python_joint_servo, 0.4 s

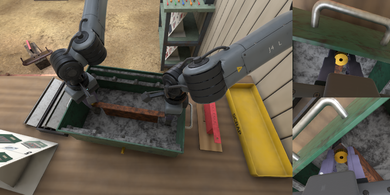R joints -18 -9 -5 99 50 -77 77, 291 -225 130, 0 0 -100, -82 57 0, 24. L joints 32 24 -76 86 -66 -50 -136, 316 84 130, 0 0 -100, 100 0 0, 24. Torso joints 763. Base. Camera 558 24 640, -51 -6 -86, -9 100 -1
right.servo_j([-0.318, -0.162, -0.081, 1.728, 0.876, -1.339, 1.346])
right.gripper.move(0.024)
left.servo_j([0.560, 0.414, -1.331, 1.501, -1.160, -0.866, -2.366])
left.gripper.move(0.024)
torso.move(0.763)
base.move(0.000, 0.000, 0.000)

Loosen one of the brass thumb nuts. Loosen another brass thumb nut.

right.servo_j([-0.332, -0.127, -0.100, 1.740, 0.790, -1.358, 1.253])
right.gripper.move(0.000)
left.servo_j([0.523, 0.408, -1.278, 1.495, -1.168, -0.896, -2.202])
left.gripper.move(0.000)
